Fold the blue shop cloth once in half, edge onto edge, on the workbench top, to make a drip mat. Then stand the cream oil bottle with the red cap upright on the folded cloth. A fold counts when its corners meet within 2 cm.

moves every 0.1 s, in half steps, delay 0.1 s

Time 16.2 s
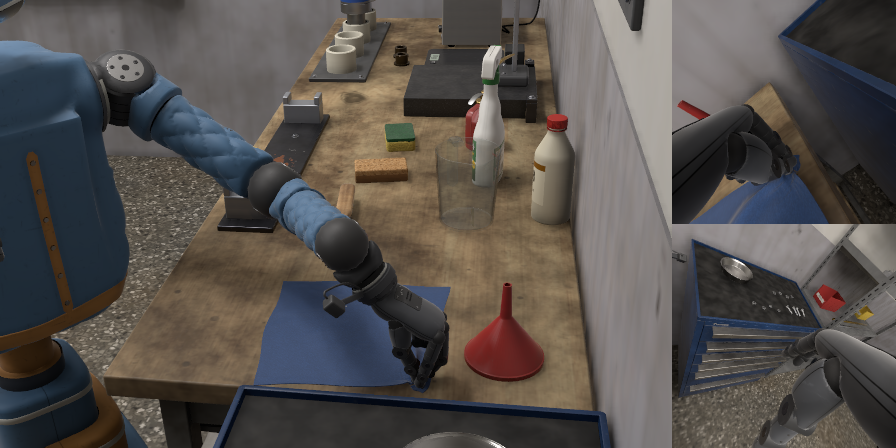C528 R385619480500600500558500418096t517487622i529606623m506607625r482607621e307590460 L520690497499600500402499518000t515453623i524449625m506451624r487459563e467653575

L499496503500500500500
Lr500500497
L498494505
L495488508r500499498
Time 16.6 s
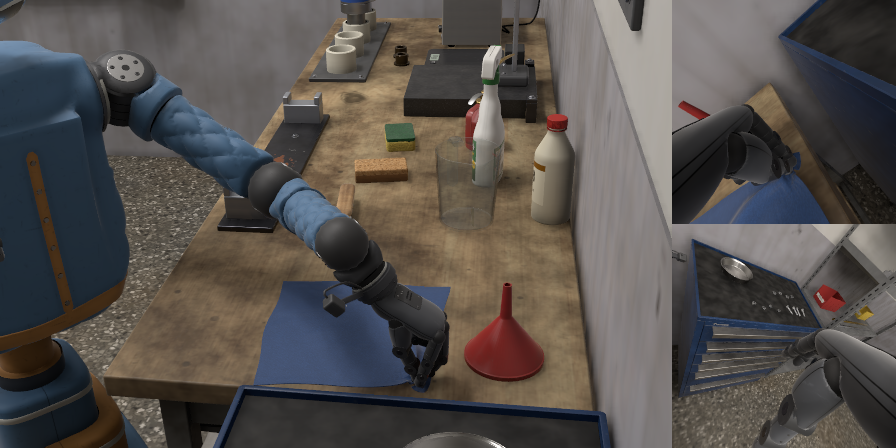C528 R385619480500600500558500418096t517487622i529606623m506607625r482607621e307590460 L520690497499600500402499518000t515453623i524449625m506451624r487459560e467653575

L492482514500498496500r500499498
L486478525499496485500
L479478536497496475500r500499499
L478478543496496472500
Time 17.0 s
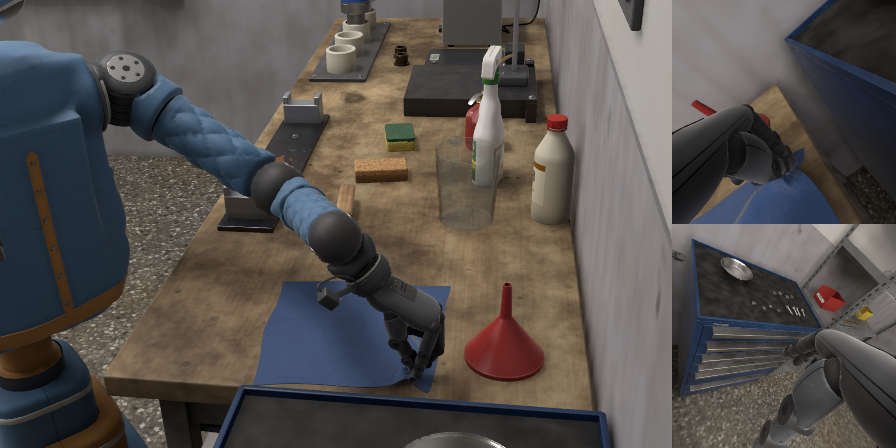C528 R385619480500600500558500418096t517487622i529606623m506607625r482607621e307590460 L518687500504600499402504517000t515453623i524449625m506451624r487458557e468654579

L479478540497496475500
L485486523499498485500
hold
L498498501
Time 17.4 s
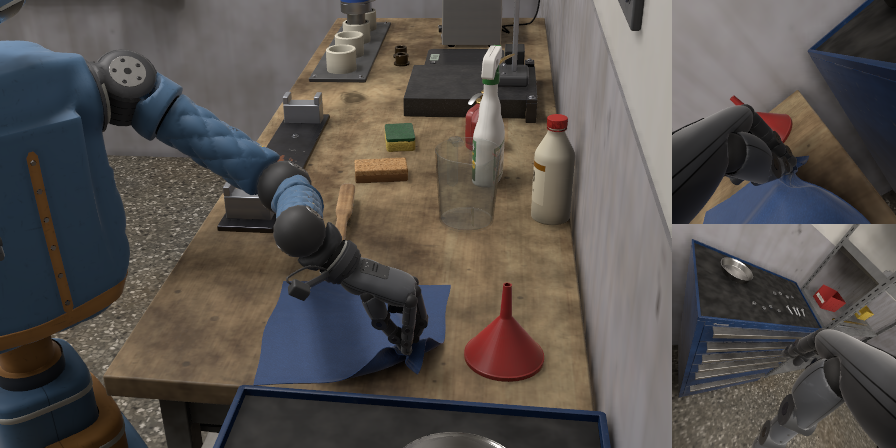C528 R385619480500600500558500418096t517487622i529606623m506607625r482607621e307590460 L515683507521598497403521514000t515453623i524449625m506451624r486458557e469659589

hold
hold
hold
R496492501e505510496 L498498501
R496486501e509510496 L498500501e497490499
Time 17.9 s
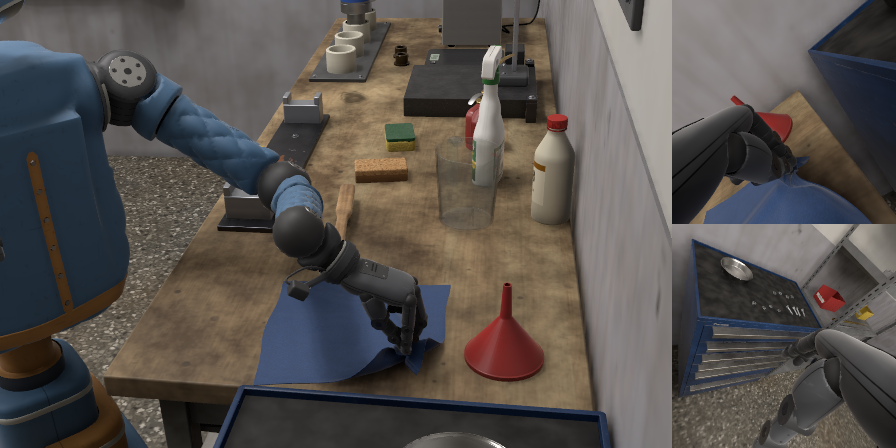C528 R385619480500600500558500418096t517487622i529606624m506607625r482607621e307590460 L515683507521598497403521514000t515453623i524449625m506451624r486458557e469659589

R497480503e510502498 Le494484500
R497474503e508496499 Le491480499
R497466503499500498500e507490502 Le489478498
R499464503e507486502 Le487476499
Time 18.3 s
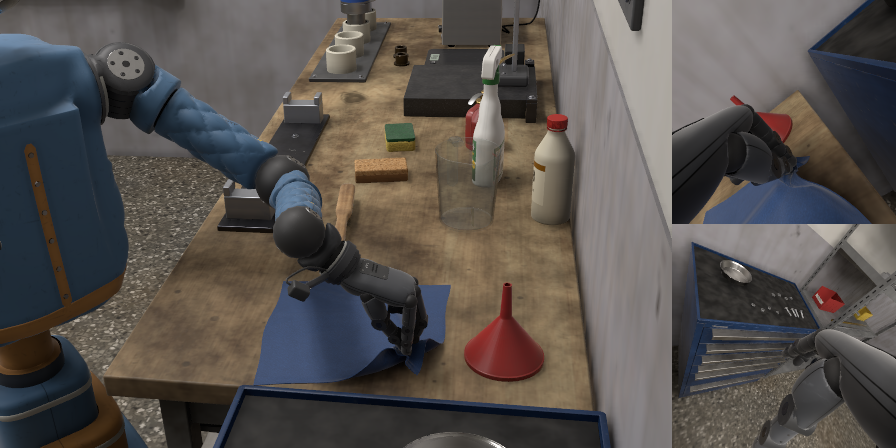C528 R385615480500600500558500418096t517487622i529606623m506607625r482607621e308590459 L515683507521598497403521514000t515453623i524449625m506451624r486458557e469655590

R498462501e507482502 Le487472499
R498460501e508480503 Le487470499
R498458501e508480503 Le486472497
R498458501e508480503 Le485472495
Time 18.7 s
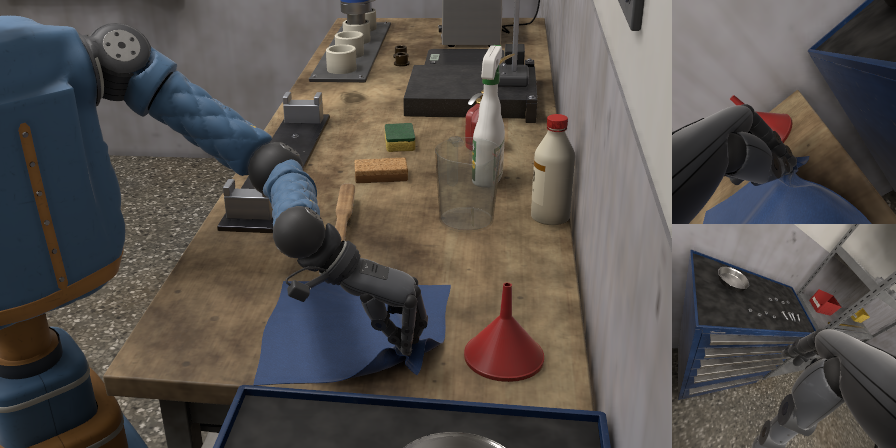C528 R385607480500600500558500418096t517487622i529606623m506607625r482607621e310586460 L515684507521598498403521514000t515453623i524449625m506451624r486458557e466649590

R496462501e508480503 Le485470495
R496464501e505480502 Le485470495
R498468501e507484502 L499496503e487474494
R498474501e509490501 Le492480495
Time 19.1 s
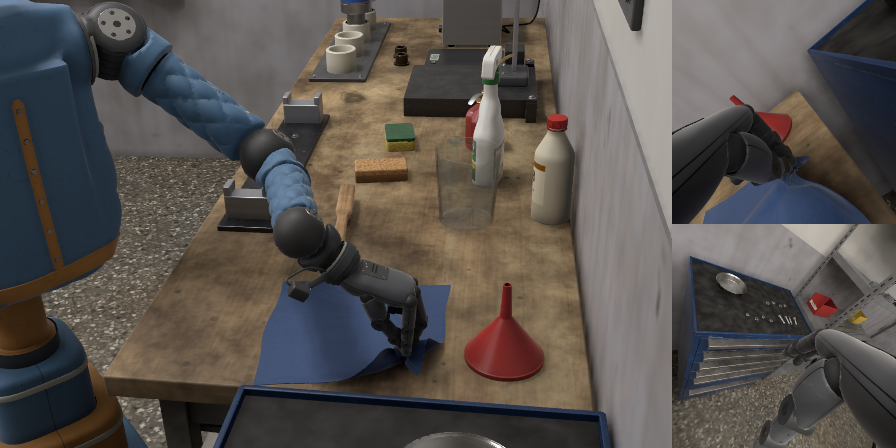C528 R385598480500600500558500418096t517487622i529606623m506607625r482607621e311581460 L515684507521598498403521514000t515453623i524449625m506451624r486458557e463643590

R498480501e509496501 L498496501e494484496
R498486501e509502501 L498494501e496490495
Re511508500 Le497494497
hold
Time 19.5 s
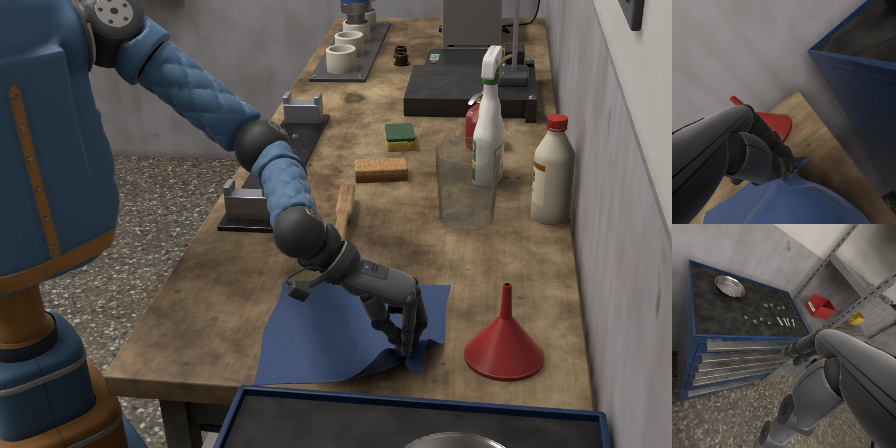C528 R385594480500600500558500418096t517487622i529606624m506607625r482607621e312580461 L515683507521598497403521514000t515453623i524449625m506451624r486458557e462640589

hold
hold
L489488517499498492500
L479482534495498482500
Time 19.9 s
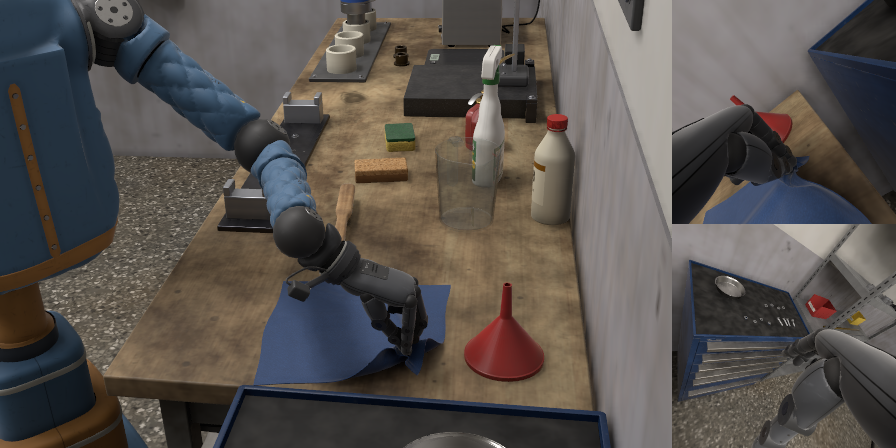C528 R386594480500600500558500418096t517487622i529606623m506607625r482607621e313581461 L515683507521598497403521514000t515453623i524449625m506451624r486458557e462639590

L466482556494496474500
L453488572496494467500
L438500579497492465500
L427510577497490465500e484526558
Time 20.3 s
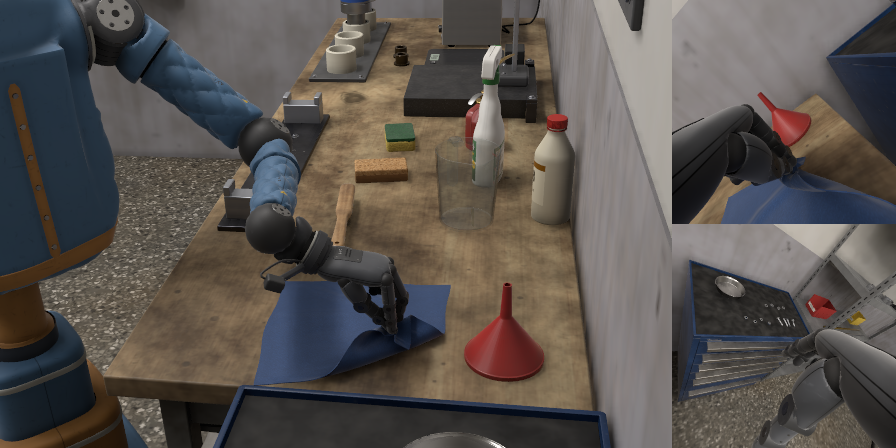C528 R385594480500600500558500418096t517487622i529606623m506607625r482607621e313581461 L509680518538592495408539511000t515453623i524449625m506451624r486458557e461644603

L415514563498490467500
L407514547497492471500
L397510522500492477500
L395504495499492481500e436554467
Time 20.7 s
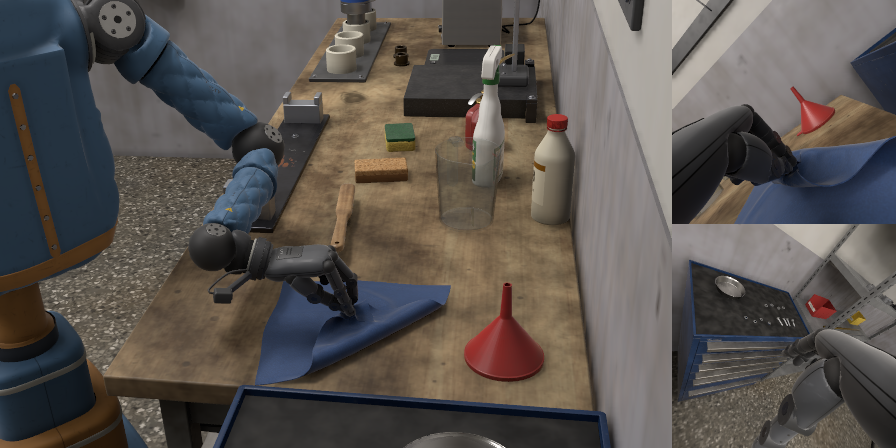C528 R385594480500600500558500418096t517487622i529606624m506607625r482607621e313581461 L492683532560580496420560504000t515453623i524449625m506451624r486458557e456650612

L407500459500492489500e414560443
L427498432500492496500e404554423
L451500412e406538412
L470504405e416522410
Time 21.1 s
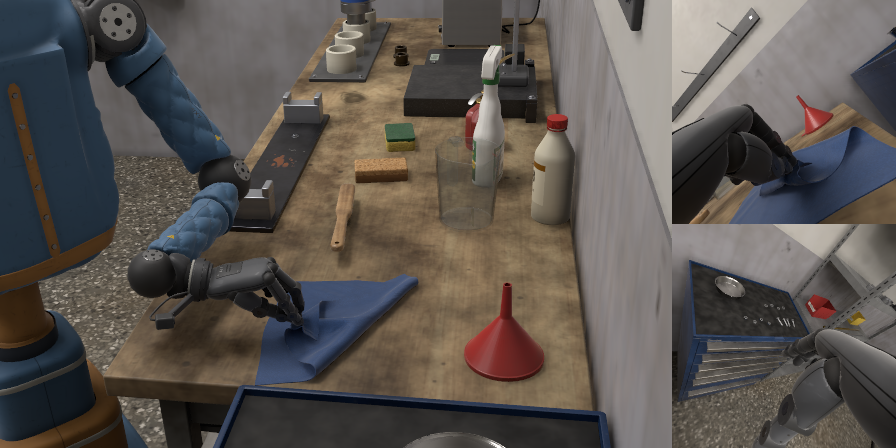C528 R385594480500600500558500418096t517487622i529606624m506607625r482607621e313581461 L473683525567574500426567499000t515453623i524449625m506451624r486458557e439662602

L485506416e444502421
L495506438
L500502468
L498498490
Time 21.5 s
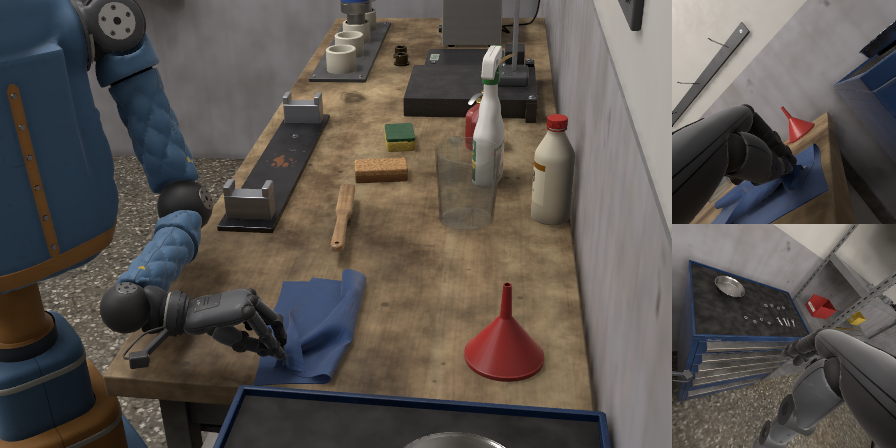C528 R385594480500600500558500418096t517487622i529606623m506607625r482607621e313581461 L469685507567574501426567499000t515453623i524449625m506451624r486458557e426664585

hold
hold
hold
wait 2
L503484507
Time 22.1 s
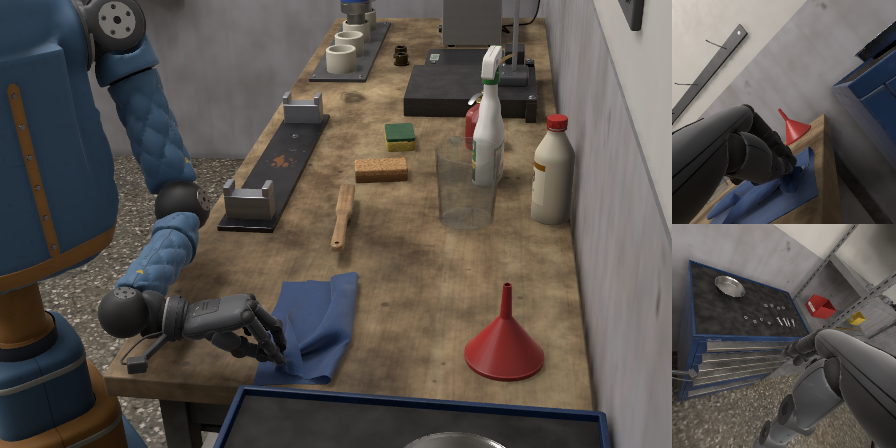C528 R385594480500600500558500418096t517487622i529606624m506607625r482607621e313581461 L469685505567574500426567499000t515453623i524449625m506451624r486458557e426663584

L504468511
L511454513
L518446514
L529446514
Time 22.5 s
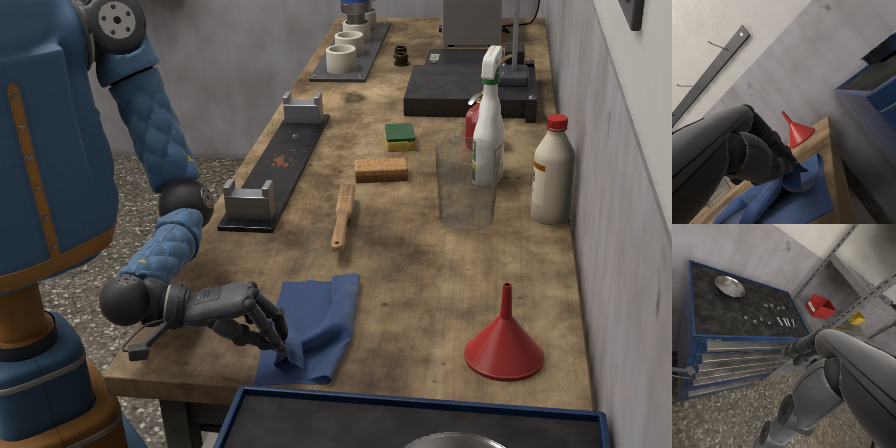C528 R385594480500600500558500418096t517487622i529606623m506607625r482607621e313581461 L470680507567574500426567499000t515453623i524449625m506451624r486458557e428663585

L540452515
L549462511
L555476509
L558492506
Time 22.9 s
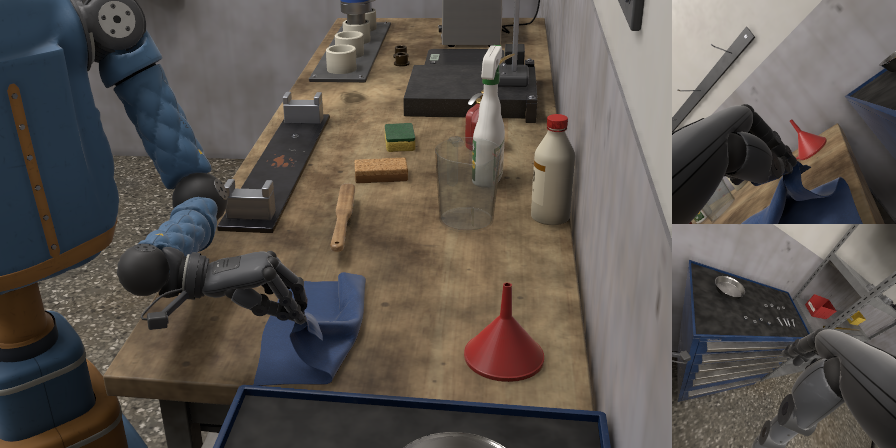C528 R385594480500600500558500418096t517487622i529606623m506607625r482607621e313581461 L479670509567574500426567499000t515453623i524449625m506451624r486458557e434661587

L560506505e529486504
L555518503
L549526500
L537524501500500500500
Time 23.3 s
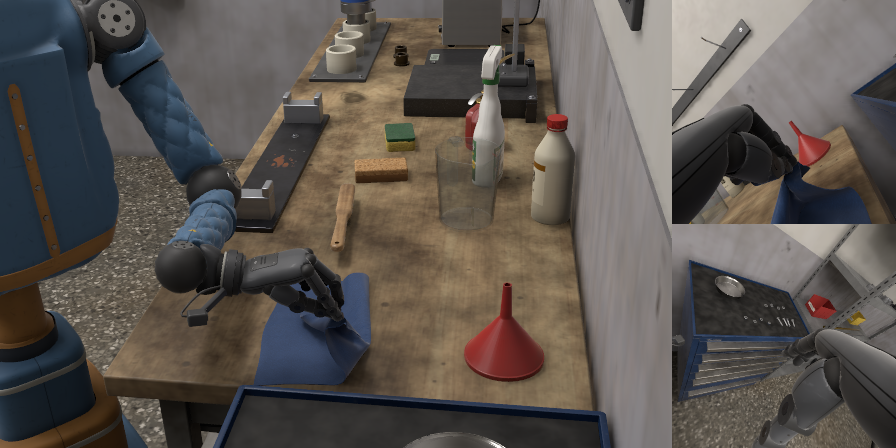C528 R385594480500600500558500418096t517487622i529606623m506607625r482607621e313581461 L492671510567574500426567499000t515453623i524449625m506451624r486458557e440659589

L523518500
L511510500
hold
hold
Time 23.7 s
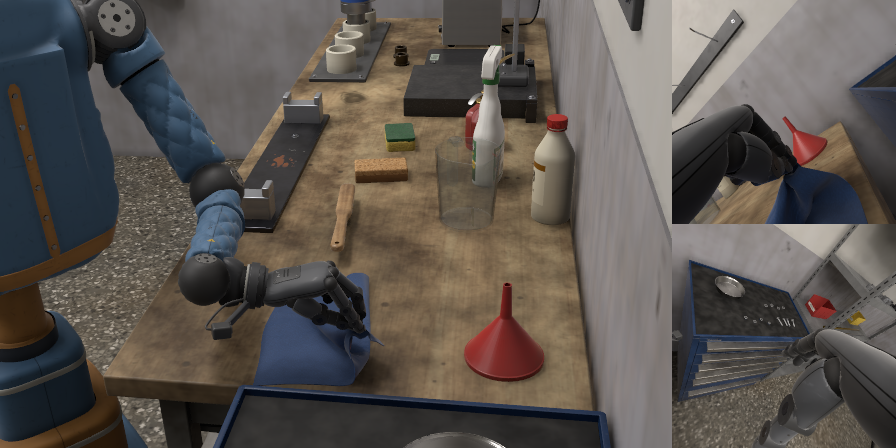C528 R385594480500600500558500418096t517487622i529606624m506607625r482607621e313581461 L498676509567574500426567499000t515453623i524449625m506451624r486458557e441658588

hold
hold
L483496500
L464494497
L448496494
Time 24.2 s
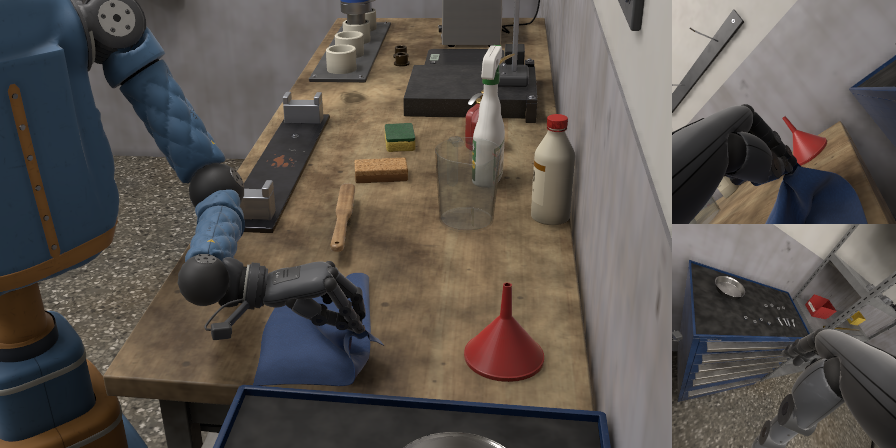C528 R385594480500600500558500418096t517487622i529606624m506607625r482607621e313581461 L497676509567574500426567499000t515453623i524449625m506451624r486458557e440658588

L441500491
L437506488
L437514486
L443526486
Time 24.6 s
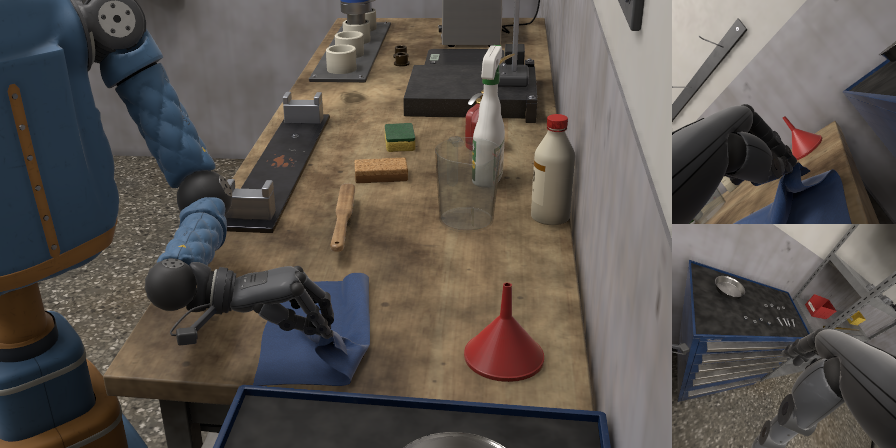C528 R385594480500600500558500418096t517487622i529606623m506607625r482607621e313581461 L485677507567574500426567499000t515453623i524449625m506451624r486458557e434661586

L450534487e473504480
L460534490
L472528494
L484516498
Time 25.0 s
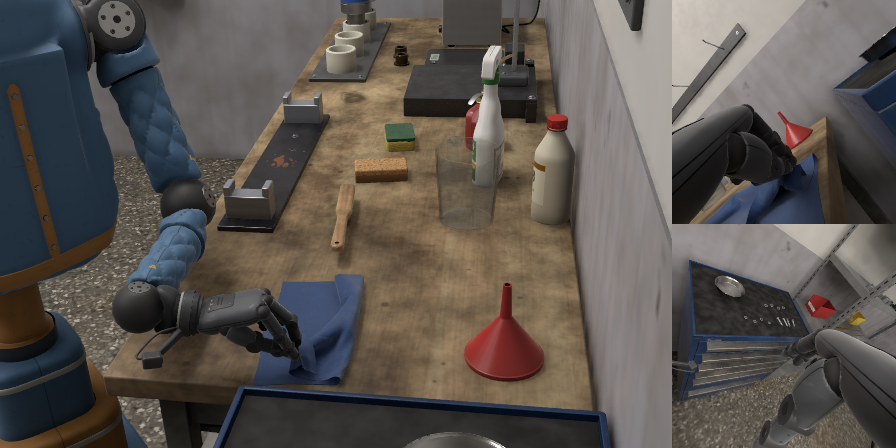C528 R385594480500600500558500418096t517487622i529606623m506607625r482607621e313581461 L474684504567574500426567499000t515453623i524449625m506451624r486458557e428662583

hold
hold
hold
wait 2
L501498504
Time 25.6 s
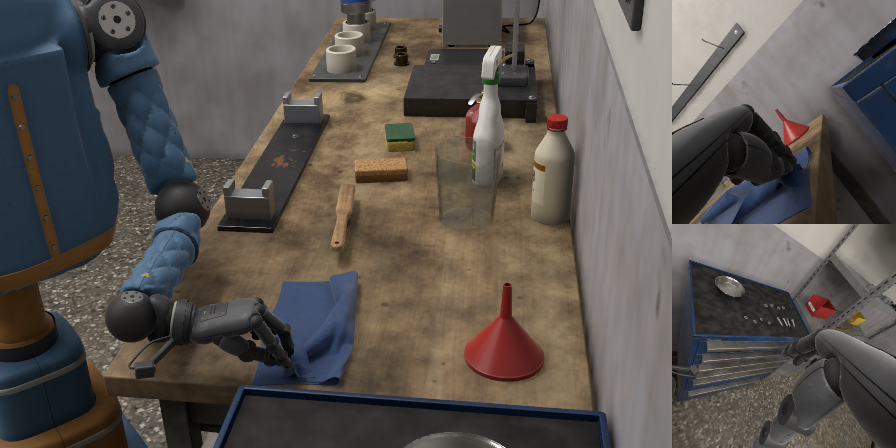C528 R385594480500600500558500418096t517487622i529606624m506607625r482607621e313581461 L472686503567574500426567499000t515453623i524449625m506451624r486458557e426662582

hold
hold
hold
L499494503t507467481i498520491m500514491
Lt504488493i500505497m500500497r500501504
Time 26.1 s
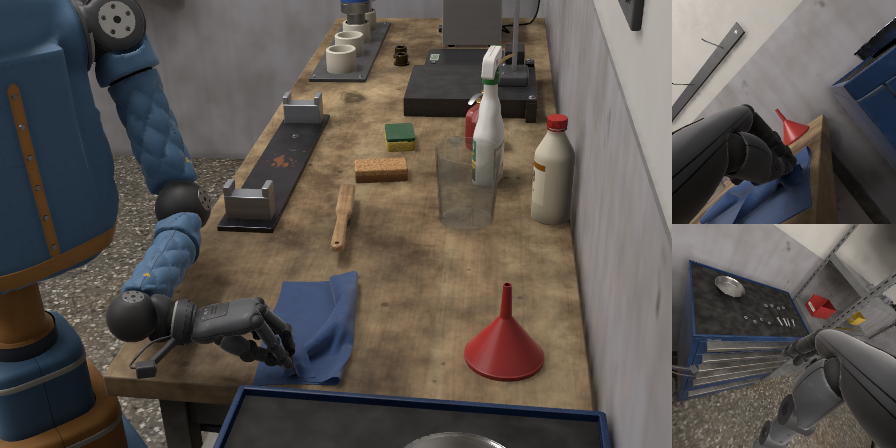C528 R385594480500600500558500418096t517487622i529606623m506607625r482607621e313581461 L472686503567574500426567499000t515453623i524449625m506451624r486458557e427663582

L499494503t502515501i501487500m500485501r500500507
L499492503t501522502i502482500m500479502r500502509
Lt501522501m500483502
L501492502i501489499m500490500r500501504
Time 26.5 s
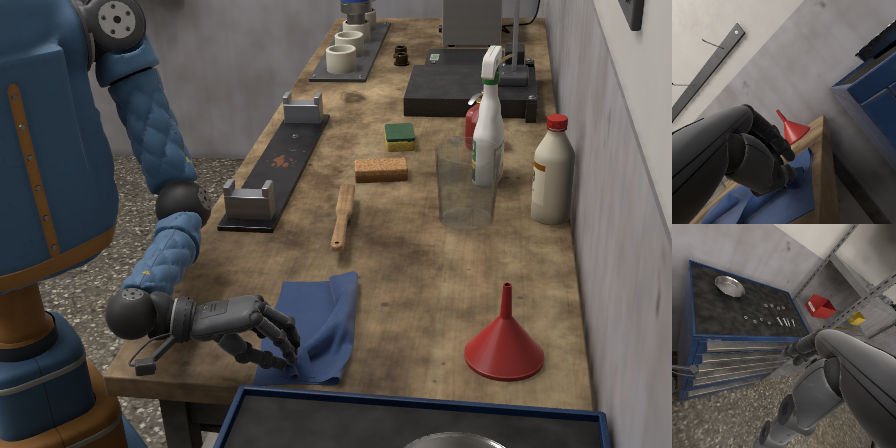C528 R385594480500600500558500418096t517487622i529606623m506607625r482607621e313581461 L472685503567574500426567499014t517467624i525437625m506436625r487459564e427663582

L500492500
L496492501t500502500m500498500
L489490504500500506500
L479488508501500513500
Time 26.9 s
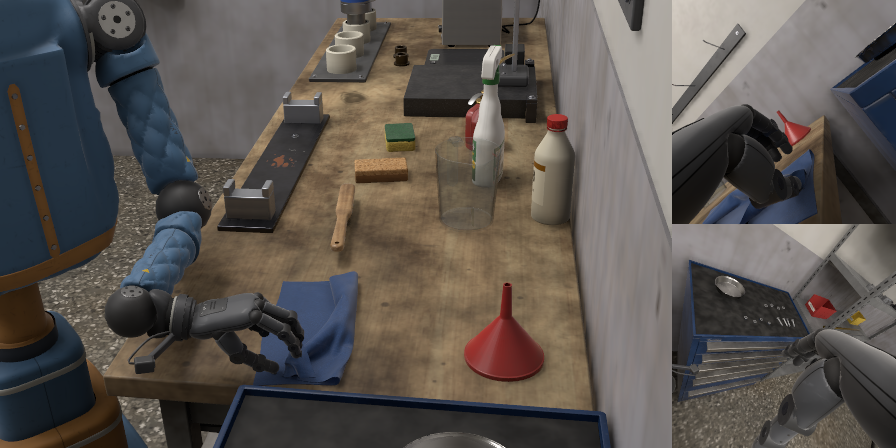C528 R385594480500600500558500418096t517487622i529606624m506607625r482607621e313581461 L472684503566575501425566499030t517477623i526430624m506430624r487459567e427662582

L473484513501502519500
L469480520501502525500
L477476528501504530500
L486474535501506532500
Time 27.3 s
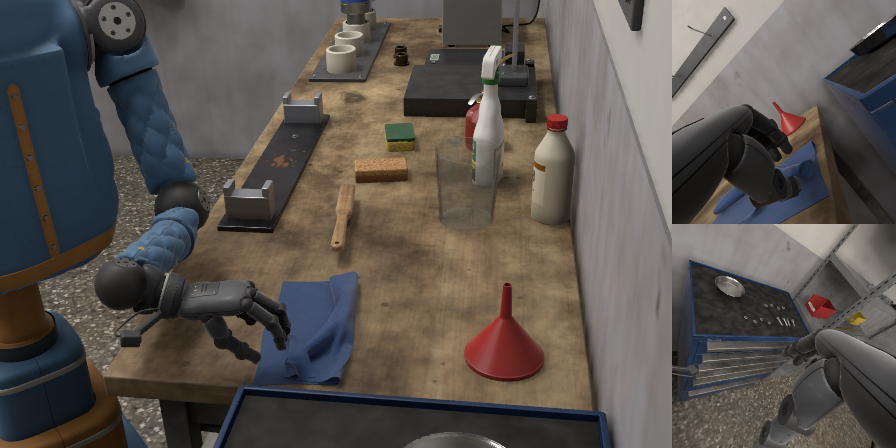C528 R385594480500600500558500418096t517487622i529606623m506607625r482607621e313581461 L465681506553585500415553501030t517477624i526430624m506430624r487459567e426664584

L491474538501508532500
L493474537501508532500e514500520
L494478528501506525500
L495484521501504519500
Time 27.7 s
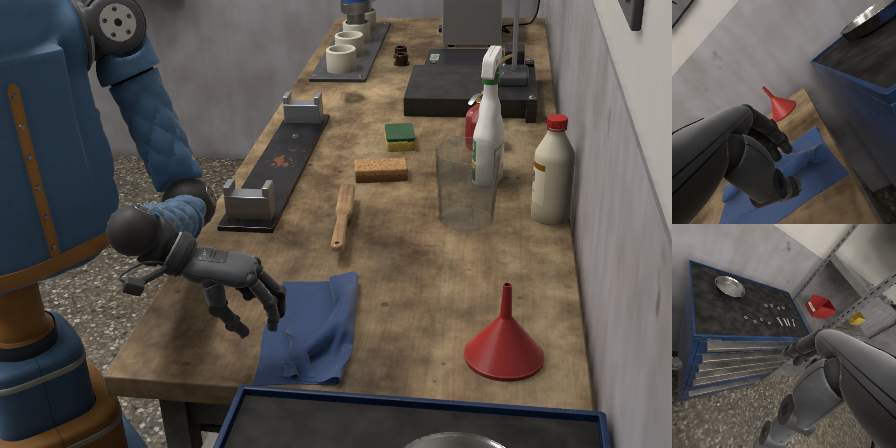C528 R385594480500600500558500418096t517487622i529606623m506607625r482607621e313581461 L463676514532595498405532506030t517477624i526430624m506430624r487459567e428665590

L496492512
hold
L499496503
hold
L502498499500500500500t500496500i500502500m500503500
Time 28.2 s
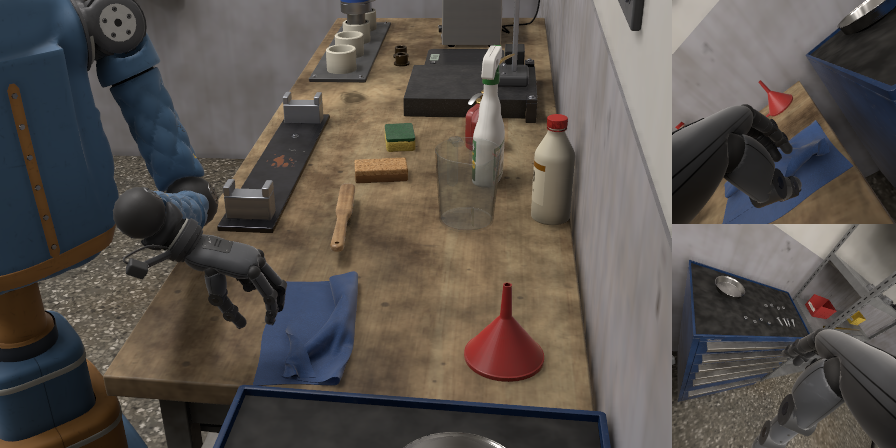C528 R385594480500600500558500418096t517487622i529606623m506607625r482607621e313581461 L462675516526597498404526508030t517477624i526430624m506430624r487459567e428665592

L510500494500500504500t500494500i500504500m500505500
L523504487500500511500i500504500
L539508479502498516500t500495500i500504500m500505500
L553510471501498519500t500496500i500504500m500505500
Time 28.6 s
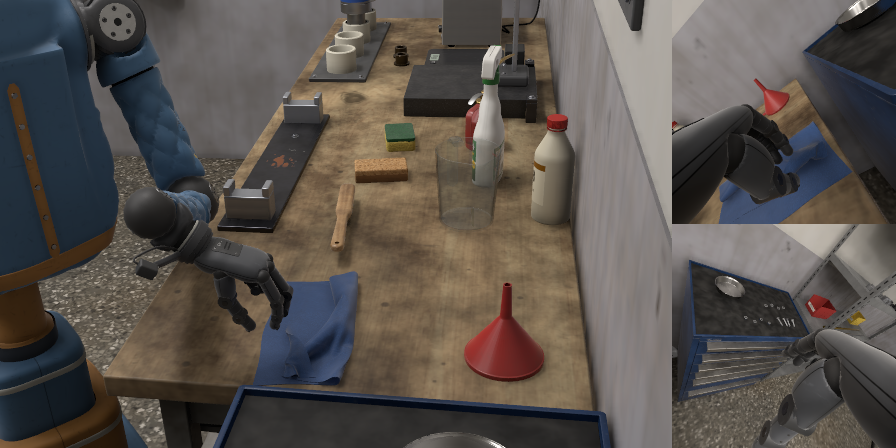C528 R385594480500600500558500418096t517487622i529606623m506607625r482607621e313581461 L466676514520598499402520508021t517471624i525434624m506434624r487459567e429664590

L560514466500498522500t500496500i500504500m500505500
L558516467500498523500t500496500i500505500m500505500
L548520473501500519500t500496500i500505500m500505500
L534526483501500513500t500496500i500505500m500505500
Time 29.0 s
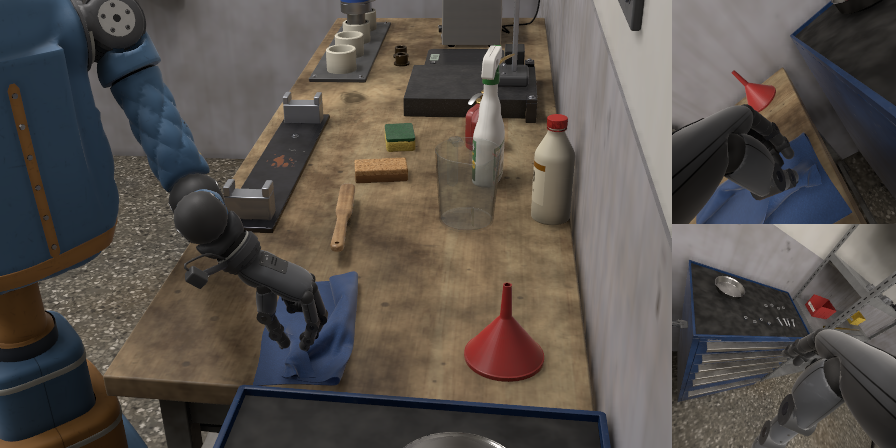C528 R385594480500600500558500418096t517487622i529606623m506607625r482607621e313581461 L478680506504600500400504506011t517467624i525439625m506440625r487459567e433659582

L517530494t500496500i500505500m500505500
L504530499t500495500i500505500m500505500e503500503
L499526503t500495500i500505500m500505500e507500508
L499518503t500495500i499505500m500504500e509498507
